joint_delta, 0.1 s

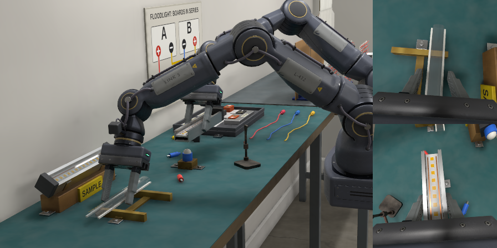R joints -21 56 20 69 -8 51 -54, 519 175 1005, 0 53 -85, 100 0 0, 42. L joints 19 47 -11 61 -45 56 85, 556 576 928, 0 50 -87, 100 -1 0, 52. Torso joints 523. Base. Camera -134 1755 1409, 39 -89 -23, -92 -39 -4

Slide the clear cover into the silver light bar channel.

R499500499499499502501494 L501501500498501501499479 B500500500
